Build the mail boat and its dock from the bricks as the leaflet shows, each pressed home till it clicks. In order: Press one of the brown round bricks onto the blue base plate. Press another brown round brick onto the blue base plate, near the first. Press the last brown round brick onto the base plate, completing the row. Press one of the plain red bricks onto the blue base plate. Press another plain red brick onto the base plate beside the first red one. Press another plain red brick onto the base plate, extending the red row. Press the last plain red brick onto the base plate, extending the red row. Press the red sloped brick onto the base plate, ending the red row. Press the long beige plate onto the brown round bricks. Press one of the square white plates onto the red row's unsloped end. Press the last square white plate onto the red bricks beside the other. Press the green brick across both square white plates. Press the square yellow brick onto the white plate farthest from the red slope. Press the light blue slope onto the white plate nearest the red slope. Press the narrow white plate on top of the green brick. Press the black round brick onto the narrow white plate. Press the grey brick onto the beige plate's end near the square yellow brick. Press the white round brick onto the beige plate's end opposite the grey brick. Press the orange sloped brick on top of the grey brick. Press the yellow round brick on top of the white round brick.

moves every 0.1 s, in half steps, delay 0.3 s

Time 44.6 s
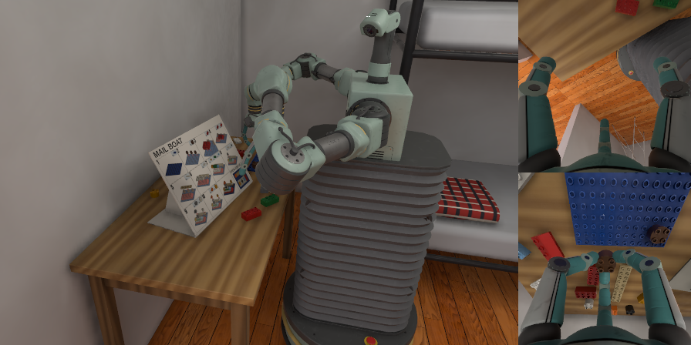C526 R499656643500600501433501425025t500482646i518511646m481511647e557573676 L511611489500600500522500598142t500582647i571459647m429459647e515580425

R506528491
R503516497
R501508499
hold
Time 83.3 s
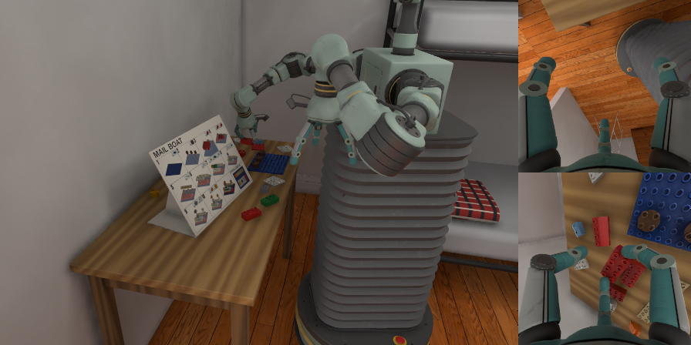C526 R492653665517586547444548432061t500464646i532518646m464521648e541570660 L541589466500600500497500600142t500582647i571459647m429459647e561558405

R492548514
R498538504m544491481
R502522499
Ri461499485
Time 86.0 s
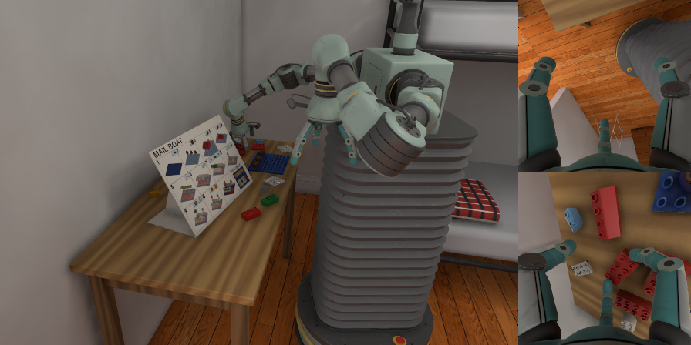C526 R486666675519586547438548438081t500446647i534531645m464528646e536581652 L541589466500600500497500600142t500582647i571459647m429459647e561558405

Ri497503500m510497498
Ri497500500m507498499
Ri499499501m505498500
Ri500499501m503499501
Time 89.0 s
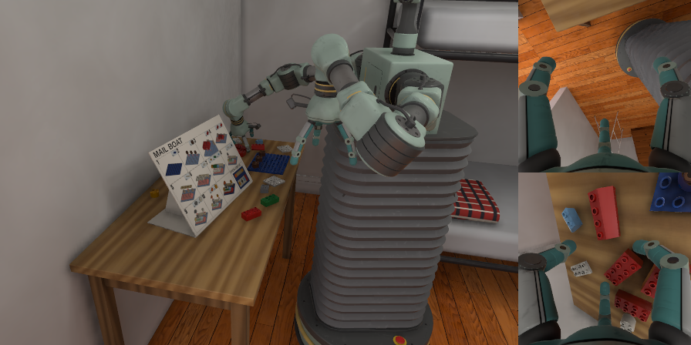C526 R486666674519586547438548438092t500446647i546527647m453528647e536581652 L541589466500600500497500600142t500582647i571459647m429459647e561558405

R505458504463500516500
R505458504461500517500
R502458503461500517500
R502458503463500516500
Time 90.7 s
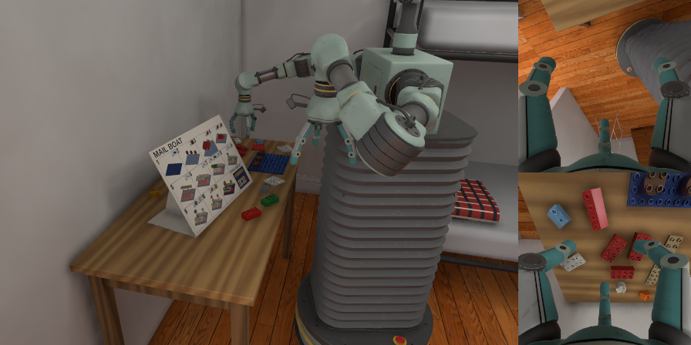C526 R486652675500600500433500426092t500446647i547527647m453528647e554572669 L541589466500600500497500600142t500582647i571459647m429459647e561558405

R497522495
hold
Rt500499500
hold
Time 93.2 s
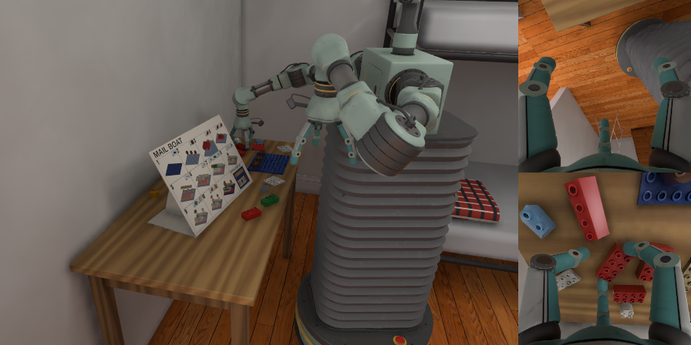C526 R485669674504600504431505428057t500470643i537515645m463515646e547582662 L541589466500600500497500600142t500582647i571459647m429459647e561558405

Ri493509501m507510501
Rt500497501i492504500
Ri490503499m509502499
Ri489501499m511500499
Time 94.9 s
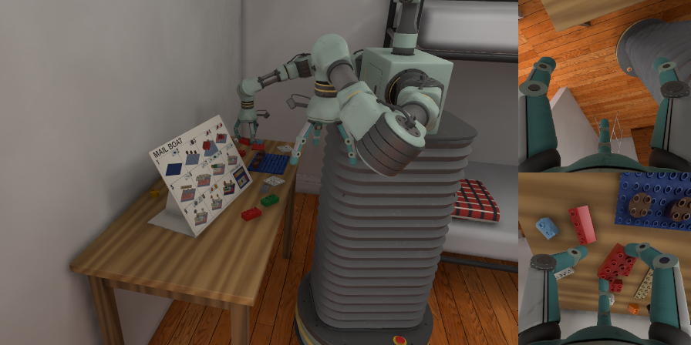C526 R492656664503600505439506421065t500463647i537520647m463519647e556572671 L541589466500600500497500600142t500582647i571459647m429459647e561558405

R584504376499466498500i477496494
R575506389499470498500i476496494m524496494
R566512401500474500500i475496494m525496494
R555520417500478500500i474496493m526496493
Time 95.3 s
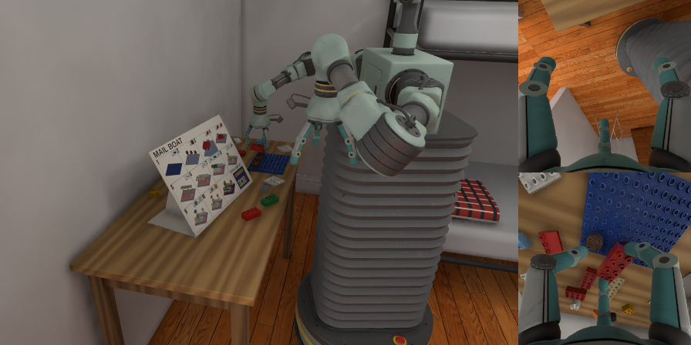C526 R506656642502600506456506410064t500463647i537519647m463519647e561571674 L541589466500600500497500600142t500582647i571459647m429459647e561558405

R545530435500482500500i473496493
R531534455499488498500m527496493
R519534474i472496492m528495492
R509526488i471496492m529495492
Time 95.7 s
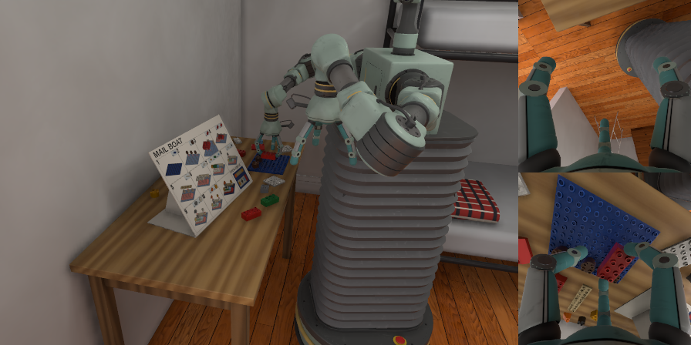C526 R517658626501600507470506405064t500463647i537519647m463519647e559574672 L541589466500600500497500600142t500582647i571459647m429459647e561558405

R504516495i470496492
R503508498i469496491m530495491
Rm531495491
R503500501i468495491m532495490
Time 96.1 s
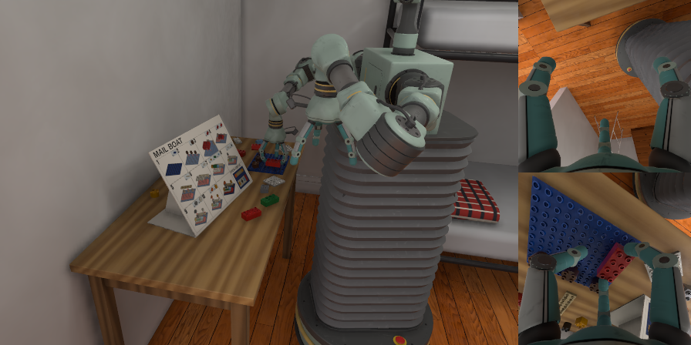C526 R521663620501600506475506403064t500463647i537519647m463519647e557577670 L541589466500600500497500600142t500582647i571459647m429459647e561558405

Ri467495490
Ri466495490m533495490
Rm534495489
Ri465495489m535495489
Ri464495489m535495488
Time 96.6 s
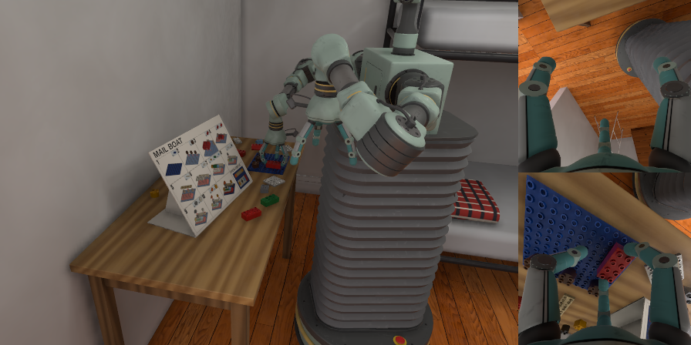C526 R521665620501600506475506403063t500463647i537519647m463519647e557578670 L541589466500600500497500600142t500582647i571459647m429459647e561558405

R502498499498498501500i464495488m536495488
R501504497494496501500i463495488m537495488
R498508497490494503500m537494487
R498510497i462495487m538494487
Ri461495487m539494486
R499504498i461495486
Ri460494486m540494485
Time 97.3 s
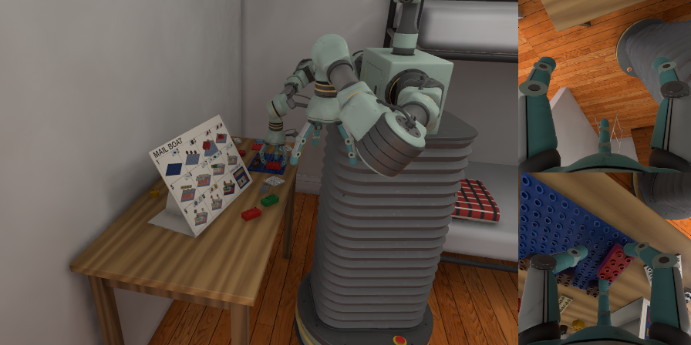C526 R521666620501600503477503403063t500463647i536519647m463519647e558578670 L541589466500600500497500600142t500582647i571459647m429459647e561558405

R502502499i459494485m541494485
Rm541494484
Ri458494485m542494484
Ri457494484
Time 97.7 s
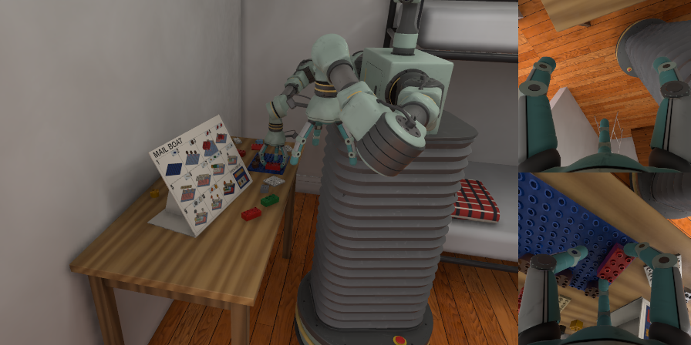C526 R520667619500600502478502402063t500463647i536519647m464519647e558579671 L541589466500600500497500600142t500582647i571459647m429459647e561558405

Rm543494483
Ri456494483
Rm544494482
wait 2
R504506502i455494482m545494482
R505514504
R506520506m545495482
R507524507
R508528509i455495482
R508528509
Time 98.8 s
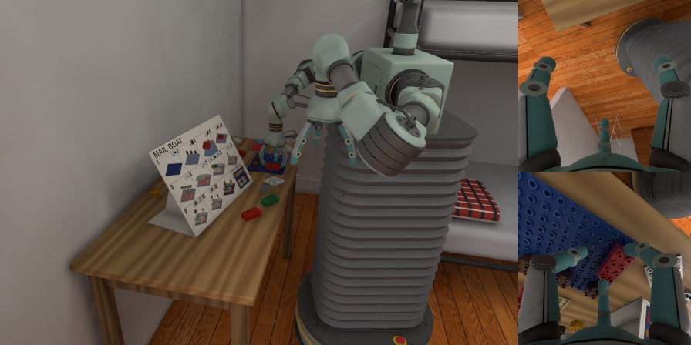C526 R520667620499600501478501402063t500463647i536519647m464519647e558579671 L541589466500600500497500600142t500582647i571459647m429459647e561558405

R508526509
Rm546496482
Ri455495483
hold
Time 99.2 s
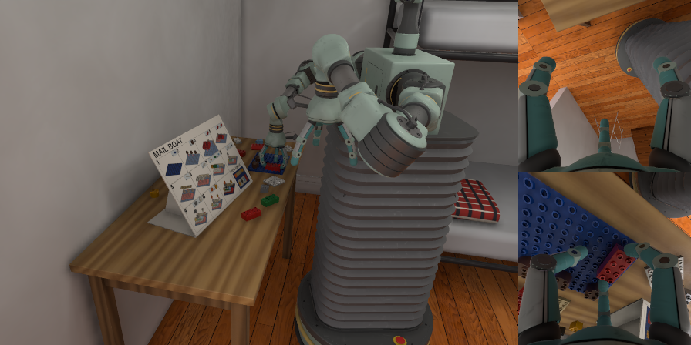C526 R520668620499600500478500402063t500463647i536519646m463519646e559580671 L541589466500600500497500600142t500582647i571459647m429459647e561558405

R507522507i455496483
Rm546496482
R505514504
R502502499m546496482
R501496497t500489500i462501488m539502486
R502494499t500481500i469507492m532507490
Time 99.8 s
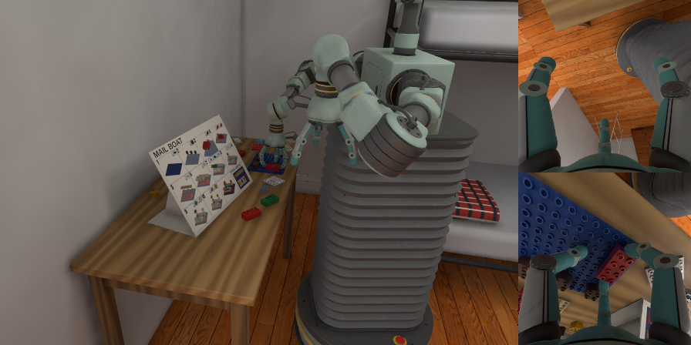C526 R520669620498600500478500402064t500463647i536520646m464520646e559580671 L541589466500600500497500600142t500582647i571459647m429459647e561558405

R501496502t500483500i472508493m529509491
R502496503502500499500i474506494m527506493
R502496503i474505494m527504493
R503496505i477501495m525502494
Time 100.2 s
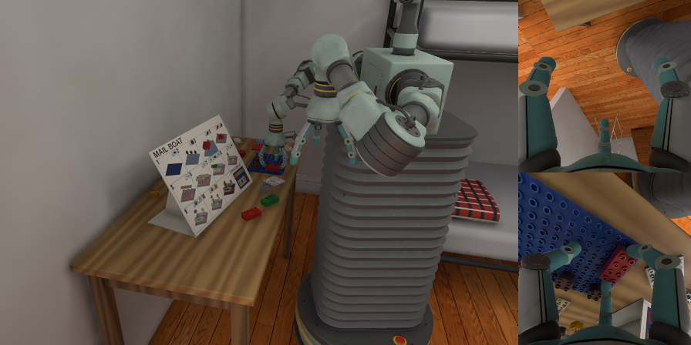C526 R520668620500600501478501402078t500449647i537526646m464527646e559580671 L541589466500600500497500600142t500582647i571459647m429459647e561558405

R503496505i479499496m523500495
R504496507i481497496m521498496
R504496507i482497497m518497496
R504496507i484496497m516496497
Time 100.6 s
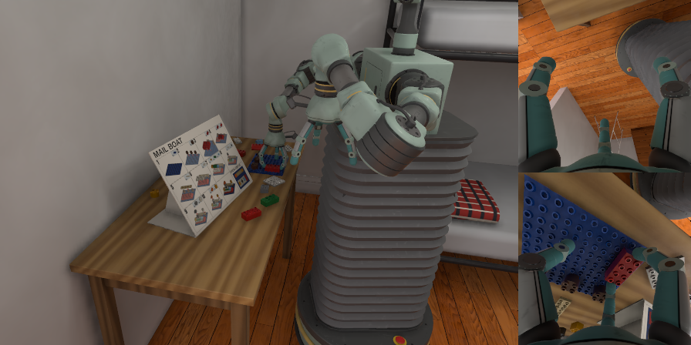C526 R520668620500600502478502402089t500444647i538534646m464535646e559579671 L541589466500600500497500600142t500582647i571459647m429459647e561558405

R503496505i486496498m515496498
R502494503i488496498m513495498
Rt500498500i491497499m509496499
Ri493497499m507496499
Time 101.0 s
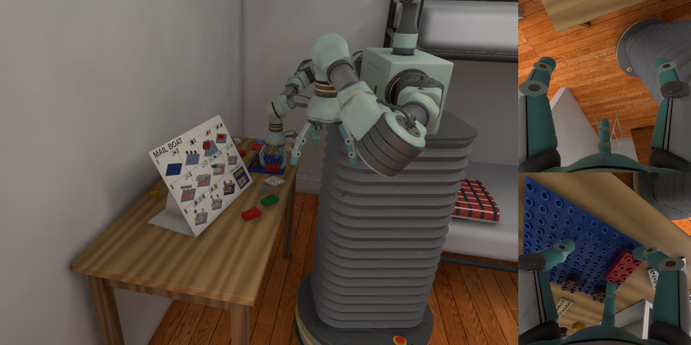C526 R521668621500600502478502403089t500444647i538533646m464535646e559579671 L541589466500600500497500600142t500582647i571459647m429459647e561558405

Rt500498500i495498500m505497500
Ri497498500m503497500
Ri499499500m501498500
Ri501499500m499498500
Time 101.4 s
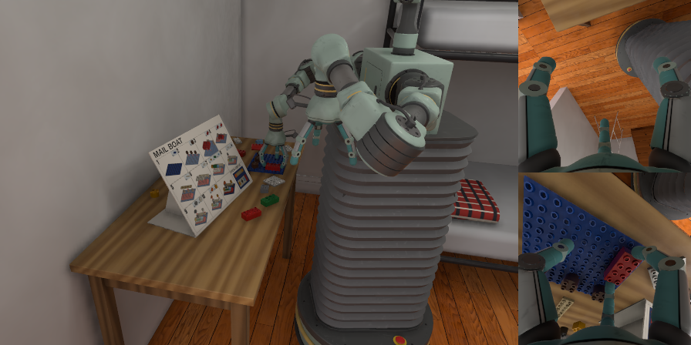C526 R521667622500600502478502402088t500442647i538531646m463533646e560579671 L541589466500600500497500600142t500582647i571459647m429459647e561558405

Ri503500500m497498500
Ri504503500m495499500
Ri508500500m491498500
Ri509499500m491499500
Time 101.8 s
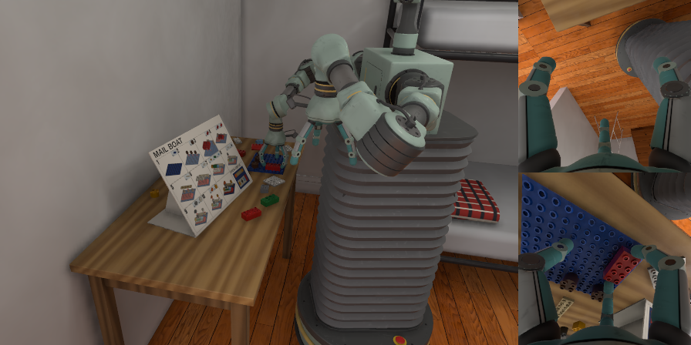C526 R521667622500600502478502402089t500442647i540530646m461531646e560579671 L541589466500600500497500600142t500582647i571459647m429459647e561558405

Rm493500500
hold
hold
Ri501500500m499500500
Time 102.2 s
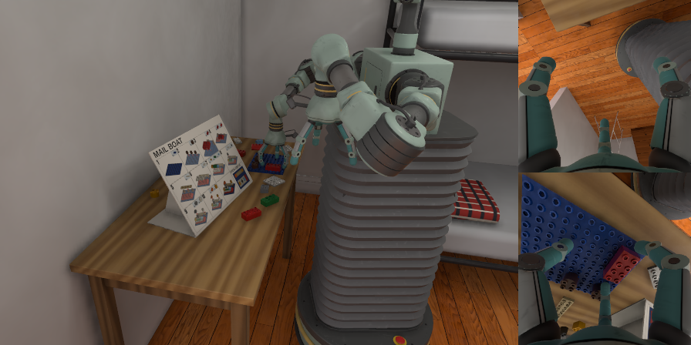C526 R521667622500600502478502402098t500442647i548529647m452529646e560579672 L541589466500600500497500600142t500582647i571459647m429459647e561558405

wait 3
R502478499t500505500i496498500m504498500e497484502
R498458504t500504500i495497500m505497500
R482438520500502500500t500512499i485491499m515491499
R459432541500504500500t500499500i498499500m502498500
R432440569502508499500t500509500i488493499m512493499
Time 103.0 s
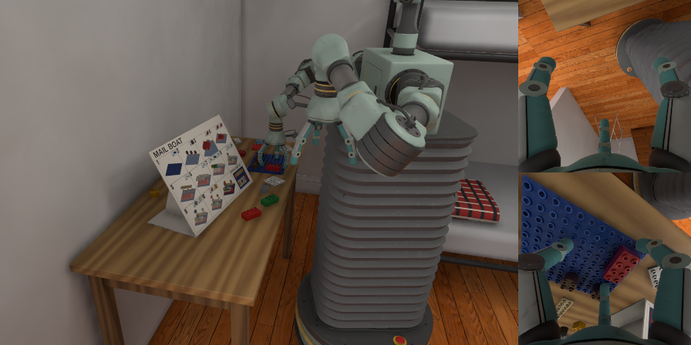C526 R521667622500600502478502402099t500443647i550529647m451529646e560578672 L541589466500600500497500600142t500582647i571459647m429459647e561558405

R410454590502510499500t500497500i505503500m494503500
R396468606503510498500
R392478611502512499500
R394482607503510501500m497502500
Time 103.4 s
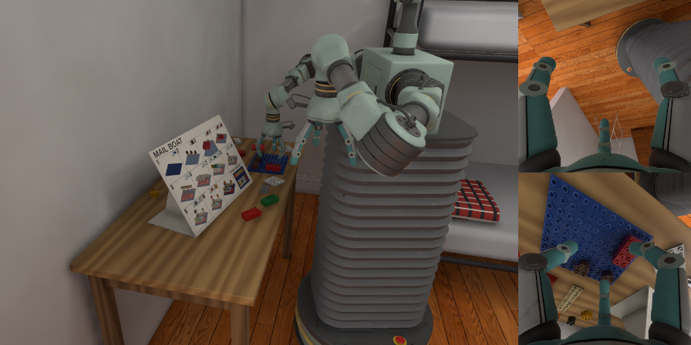C526 R516658627500600502476502403080t500449647i540523646m460523646e561573673 L541589466500600500497500600142t500582647i571459647m429459647e561558405

R402486600503510501500
R411492589503510501500
R424498579503508501500
R438508564503508501500
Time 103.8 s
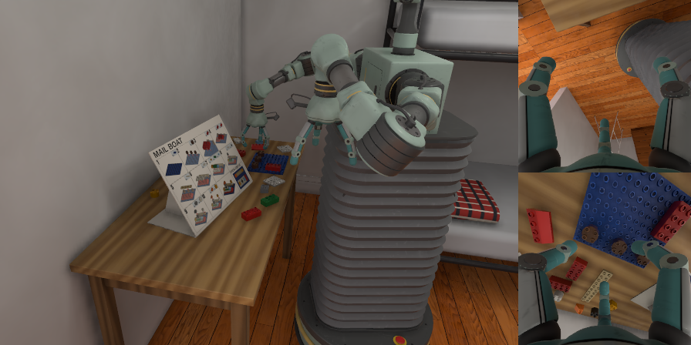C526 R499654643502600503470503405089t500447646i545526646m454526646e558571672 L541589466500600500497500600142t500582647i571459647m429459647e561558405

R453516550
R469522533503504501500
R482524520
hold
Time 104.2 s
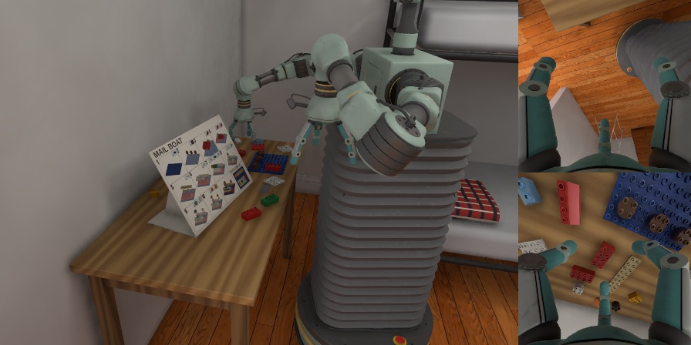C526 R486653657502600503466504406089t500447646i545526646m454526646e551573667 L541589466500600500497500600142t500582647i571459647m429459647e561558405

R499508503
hold
hold
hold
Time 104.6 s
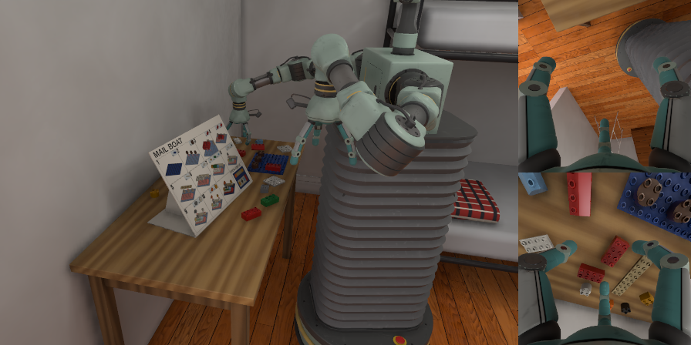C526 R481657661502600504464505407089t500447646i545526646m454526646e547575664 L541589466500600500497500600142t500582647i571459647m429459647e561558405

R502516499
R502534499
R502550499
R502550499
R502544499501500502500
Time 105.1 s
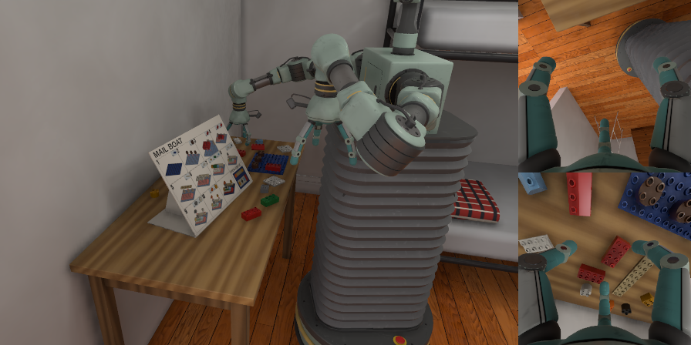C526 R481658661502600504464505407089t500447646i545526646m454526646e547576664 L541589466500600500497500600142t500582647i571459647m429459647e561558405

R502532499
R502520499
hold
hold
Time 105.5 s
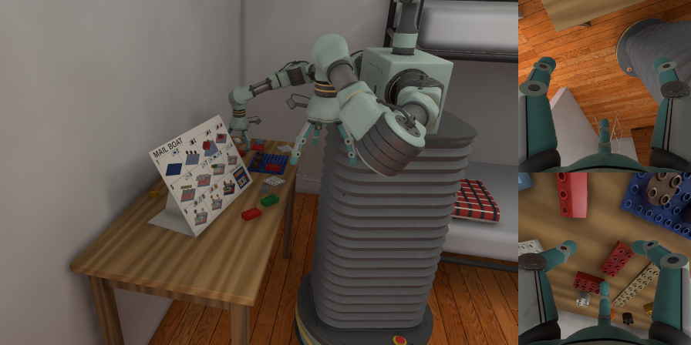C526 R481666661502600504464505407089t500447646i545526646m454526646e546580661 L541589466500600500497500600142t500582647i571459647m429459647e561558405

Rt500505500i496498500m504498500
Rt500512500i489494500m511494500
Rt500512500
Rt500507500i494496500m506497500
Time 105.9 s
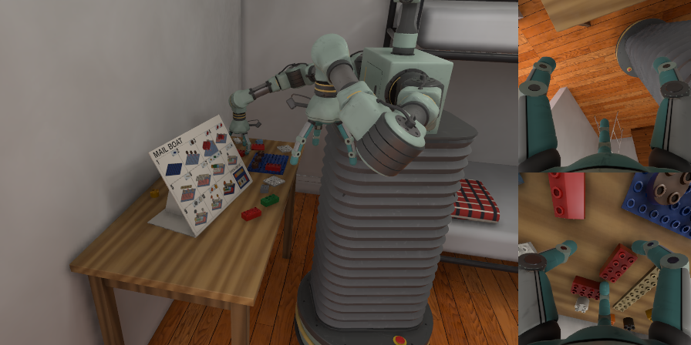C526 R481669661501600505464505407089t500447646i545526646m454526646e545582661 L541589466500600500497500600142t500582647i571459647m429459647e561558405

Rt500503499i493496499m507497499
Rt500510497i482491495m518491495
Rt500519494i472485490m528485490
Rt500518495i470486489m530485489
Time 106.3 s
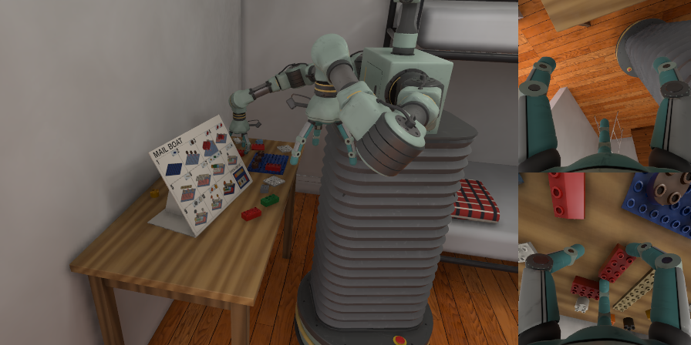C526 R481669661501600505464505407070t500459646i538521647m461521647e545582661 L541589466500600500497500600142t500582647i571459647m429459647e561558405

Rt500509498i472491491m528490491
Rt500487506i498504502m503503502
Rt500484506i497506502m504506502
Ri496506502m505506502
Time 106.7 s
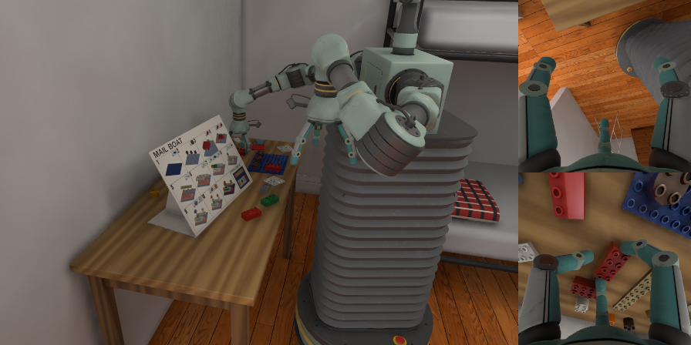C526 R481669661501600505464505407051t500476641i537511645m463512645e545582661 L541589466500600500497500600142t500582647i571459647m429459647e561558405

Ri494505501m506505501
Rt500499500i492505500m508505500
Ri490505499m510505499
Ri489505499m511504499
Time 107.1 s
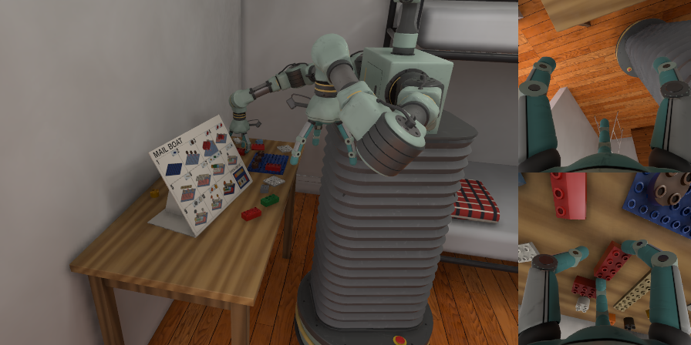C526 R481669662501600505464505407063t500464647i538515647m462515647e545582661 L541589466500600500497500600142t500582647i571459647m429459647e561558405

Ri488503498m512502498
Ri487501498m513500498
Ri486499497m514499497
Rm515498497
